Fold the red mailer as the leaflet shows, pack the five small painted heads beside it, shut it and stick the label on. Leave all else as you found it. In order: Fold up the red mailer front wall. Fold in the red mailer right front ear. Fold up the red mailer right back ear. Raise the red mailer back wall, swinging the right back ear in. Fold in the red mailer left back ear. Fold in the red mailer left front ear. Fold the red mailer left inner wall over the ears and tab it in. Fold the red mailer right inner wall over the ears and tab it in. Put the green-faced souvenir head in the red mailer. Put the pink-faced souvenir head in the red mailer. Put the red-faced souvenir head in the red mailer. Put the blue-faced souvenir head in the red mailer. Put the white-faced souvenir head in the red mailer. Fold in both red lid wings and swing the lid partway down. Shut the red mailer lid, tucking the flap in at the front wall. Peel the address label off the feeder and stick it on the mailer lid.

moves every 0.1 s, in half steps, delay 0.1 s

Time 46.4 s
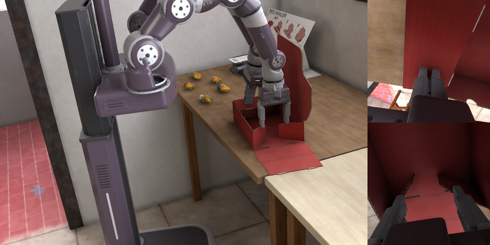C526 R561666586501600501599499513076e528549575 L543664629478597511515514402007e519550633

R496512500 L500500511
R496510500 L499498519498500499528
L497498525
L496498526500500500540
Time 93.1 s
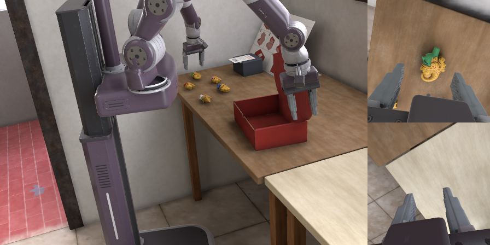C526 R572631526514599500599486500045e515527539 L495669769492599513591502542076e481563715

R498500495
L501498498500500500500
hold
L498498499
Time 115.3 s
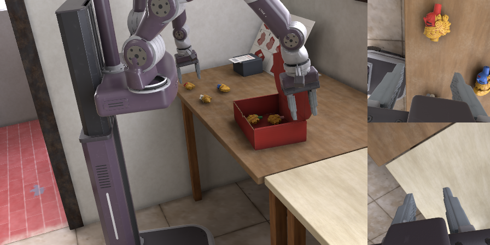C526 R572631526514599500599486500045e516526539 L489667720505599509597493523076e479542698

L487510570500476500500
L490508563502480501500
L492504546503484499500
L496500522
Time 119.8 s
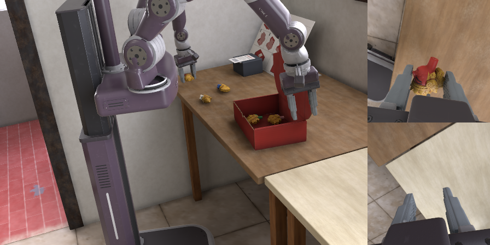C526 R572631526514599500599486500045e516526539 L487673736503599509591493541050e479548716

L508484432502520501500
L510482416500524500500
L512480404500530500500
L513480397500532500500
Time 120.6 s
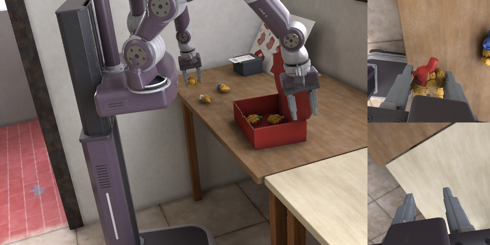C526 R572631525514599500599486500045e516526539 L493666703506599511600494505050e479541680

L517480397500532504500
L523480399499532504500
L532484403496534500500
L542488409492534499500
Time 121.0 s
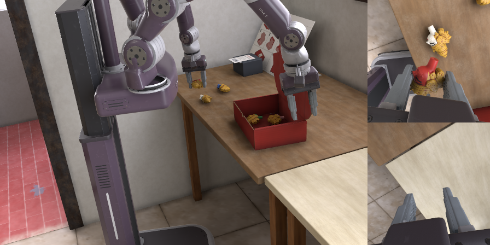C526 R572631525514599500599486500045e516526539 L498661678505599512597498477050e478537662

L552490413487534499500
L561494417487536499500
L572496421490536498500
L575498424492534499500
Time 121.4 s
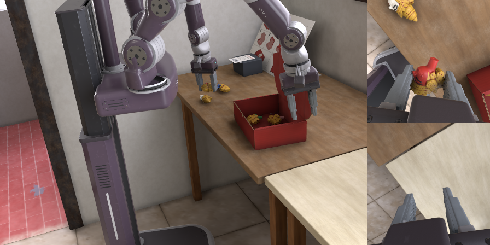C526 R572631525514599500599486500045e516526539 L510659659507600505588496453050e489534654

L576498427494534500500
L576498427496534499500
L573498430499532497500
L559498444499526497500
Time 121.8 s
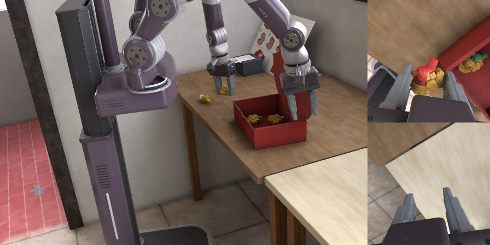C526 R572631525514599500599486500045e516526539 L527659643508600500573494432050e507533645

L539498462501518498500
L528498472501512496500
L527498476501510496500
L526498478501512498500
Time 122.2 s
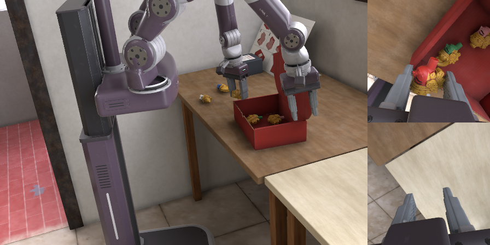C526 R572631525514599500599486500045e516526539 L537659633509600500562494422050e516533637

L525498480501512498500
L534498468503514499500
Re501502498 L556498447507524498500e505518461
L573496430510530497500
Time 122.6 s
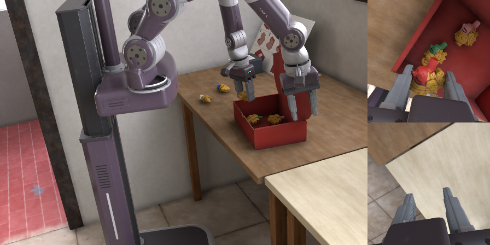C526 R572631525514599500599486500045e516525539 L543659627510599501554495416050e519534632

L573498426508532497500
L576494427506534496500
L573498430503534497500
L565512440501528498500
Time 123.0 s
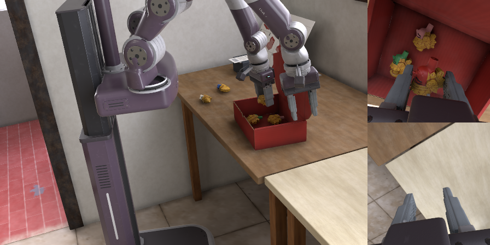C526 R572631525514599500599486500045e516526539 L560659612512599505532501405050e520541623

L541538462499518497500
L520558482499510497500
L508568497
L499572502
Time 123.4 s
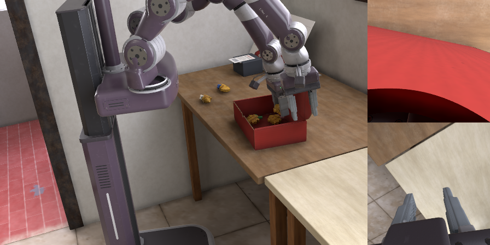C526 R572631525514599500599486500045e516526539 L570666602513599503517501401050e524554618

L499568504
L499556504
L496538505498500499500
L496520505
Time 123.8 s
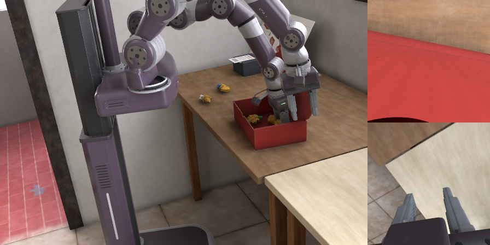C526 R572631525514599500599486500045e516526539 L571679601513599503517501401050e527566617

hold
L499502504501500498511
hold
L497502503500500500500
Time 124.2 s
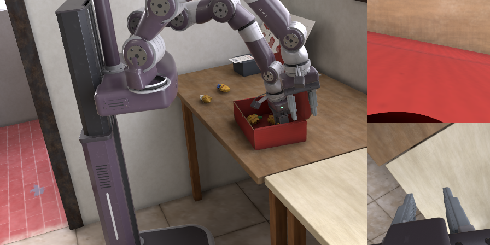C526 R572631525514599500599486500045e516526539 L571683602514599502517500401050e527568617

L497498501
hold
hold
hold
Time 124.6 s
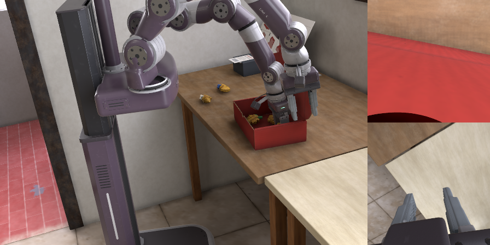C526 R572631525514599500599486500045e516526539 L571684602514599503517500401061e527568617

hold
hold
L499498504
L498498506
hold
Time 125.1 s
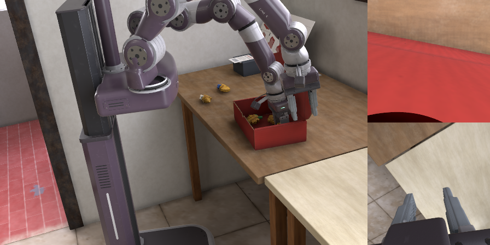C526 R572631525514599500599486500045e516526539 L571684602514599503517500401061e527568617

hold
hold
L497462501
L497424501
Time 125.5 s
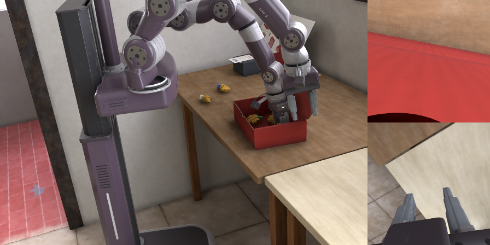C526 R572631525514599500599486500045e516526539 L570683602513599503517501401061e527568617

L497406501
L496406505500498500500
L489420517500492500500
L482442534501484503515
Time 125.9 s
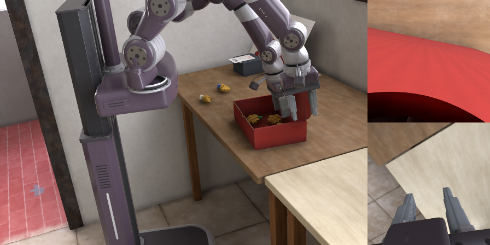C526 R572631525514599500599486500045e516526539 L570663603515599502518500402061e524552619

L475468552499474502500
L466488568500466500500
L462498575502466501500
L461500577499464502500
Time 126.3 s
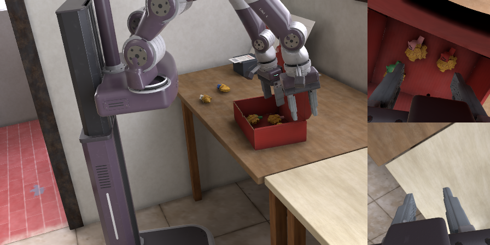C526 R572631525514599500599486500045e516526539 L564657615514599505538500407076e521542624

L461500577497464501500
L459500576497464503500
L459498576497464503500
L462498575495464502500
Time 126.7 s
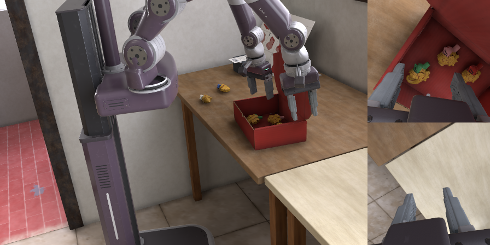C526 R572631525514599500599486500045e516526539 L556658631511599506562498421076e521537633

L461500577495464502500
L462500575495464502500
L462500573496464500500
L464498574496464500500
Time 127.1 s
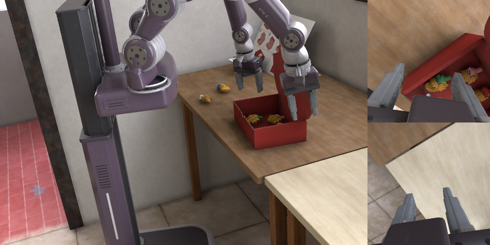C526 R572631525514599500599486500045e516526539 L548658647508600504581496442076e520534645

L462498575497464503500
L463500576497464501500
L466502579497464501500
L466504579497464501500
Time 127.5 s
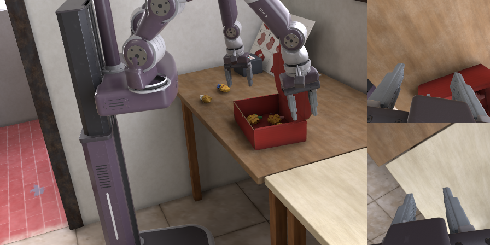C526 R572631525514599500599486500045e516526539 L539658664507600503594495467076e519533658

L473506580498466499500
L476508581499466502500
L480512583501464503500
L484514584502464501500
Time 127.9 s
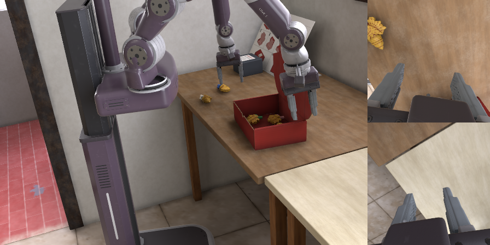C526 R572631525514599500599486500045e516526539 L533661681505600503600495493076e516534672

L488516585504464501500
L489518586503464503500
L489518588505464504500
L488520590505464504500
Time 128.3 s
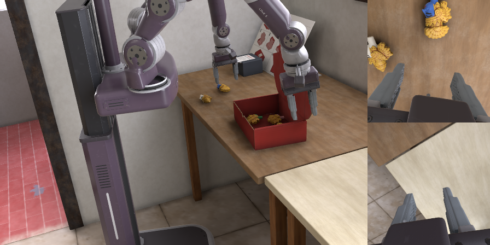C526 R572631525514599500599486500045e516526539 L529665699502600505598497522076e513539685

L489520588507464505500
L488518584507466505500
L493510551506480502500
L500502517504494501500
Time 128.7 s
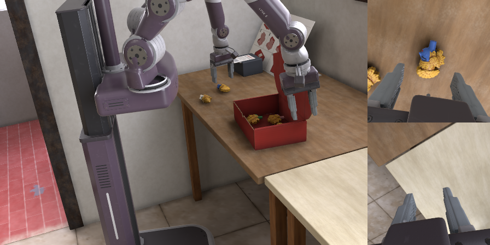C526 R572631526514599500599486500045e516526539 L526670717497600508589499546076e510546696

hold
hold
hold
hold
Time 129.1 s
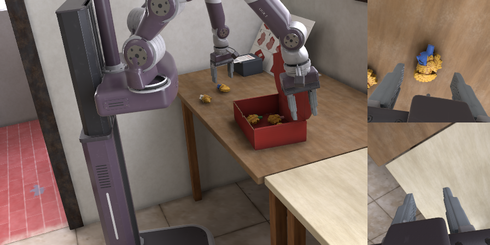C526 R572631525514599500599486500045e516526539 L527670718497600509589499546076e510547697

hold
L501498498
hold
hold
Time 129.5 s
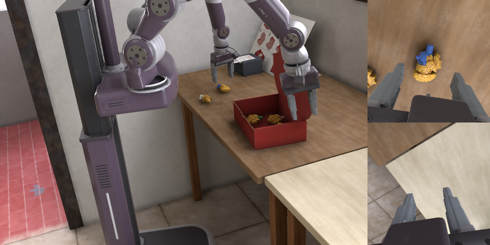C526 R572631526514599500599486500045e516526539 L527670718497600509589499546076e510547697

hold
L498520499499500497500
L499544502
L499552502497500497500
L498548499
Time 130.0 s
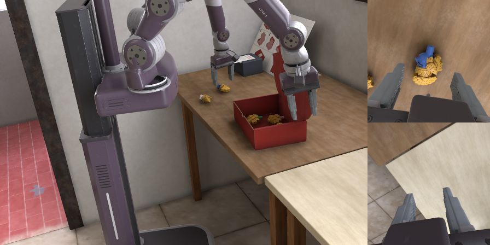C526 R572631525514599500599486500045e516526539 L527674718497600509589498546076e511552698

L498534499
L498522499
L498510499
hold
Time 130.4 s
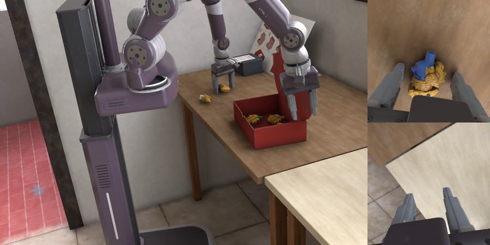C526 R572631526514599500599486500045e516526539 L527684718498600507589498546076e512559700

L500498500499500497460
L500498500498500499460
L498498499500500500460
L498498499500500500490
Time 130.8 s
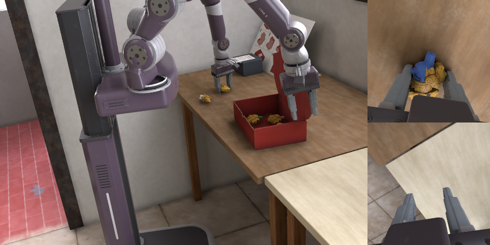C526 R572631526514599500599486500045e516526539 L527684718499600506589498546051e512560700

L498494499500500500490
L498478499502500501490
L498458499
L498450499502500501500
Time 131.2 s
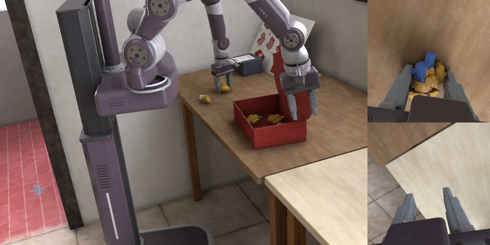C526 R572631526514599500599486500045e516526539 L527682718499600507589498546051e512558700

L496452499503500503500
L498470499
hold
hold
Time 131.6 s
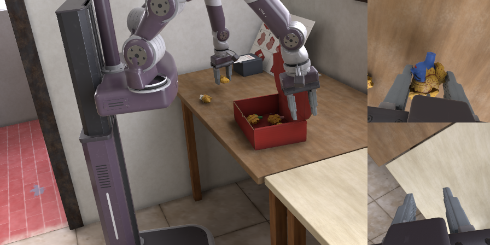C526 R572631525514599500599486500045e516526539 L527673718497600509589498546051e510550697

hold
L500492483499508497500
L503488465497516497500
L505486461495520496500
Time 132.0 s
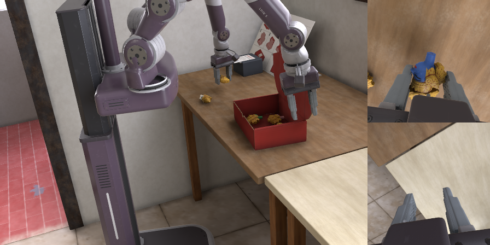C526 R572631526514599500599486500045e516526539 L527673717498600508590498544051e510549697

L504486458495520496500
L507480445495526496500
L508476430497534497500
L509476422499536497500
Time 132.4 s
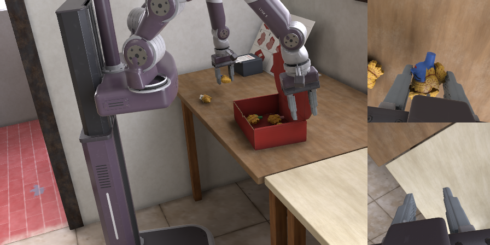C526 R572631526514599500599486500045e516526539 L529669707502600505596496528051e512545692

L508476419499536497500
L508476419499538497500
L506478421498538499500
L508484421498536499500
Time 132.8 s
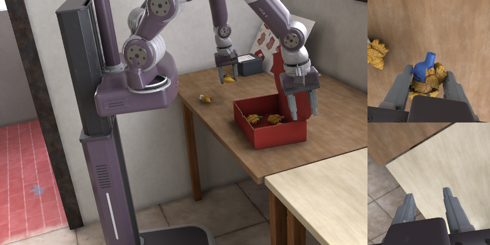C526 R572631525514599500599486500045e516526539 L532663690506600504600494500051e514538680

L508486421500536500500
L508488419501536498500
L508492419501538498500
L508496421501538498500
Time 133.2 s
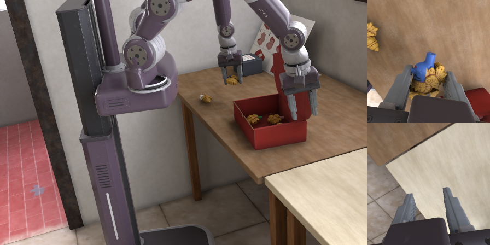C526 R572631526514599500599486500045e516526539 L536659674507600503596494473051e516534668

L508498421500538500500
L510500420500538500500
L509502422501536498500
L509502424499536497500
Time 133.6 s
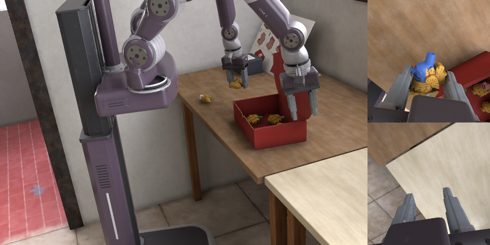C526 R572631525514599500599486500045e516526539 L539658657508600502584494446051e518533655

L509500422501538498500
L509502422501538498500
L509502424501536498500
L511502425501536498500
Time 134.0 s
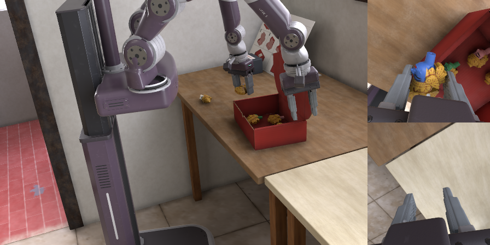C526 R572631525514599500599486500045e516526539 L543658640509600500565494424051e518533642

L511502425503536499500
L511502425503536497500
L511500425503536497500
L510502426503536497500
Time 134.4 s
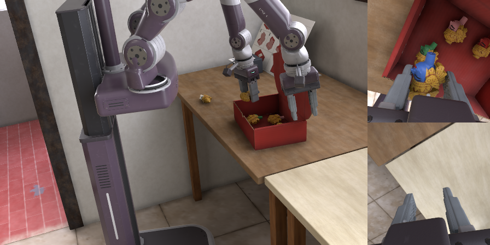C526 R572631525514599500599486500045e516526539 L546658623511599500542496409051e518535630

L510508431503536497500
L508528452501524498500
L504550474497514501500
L502564490496506500500
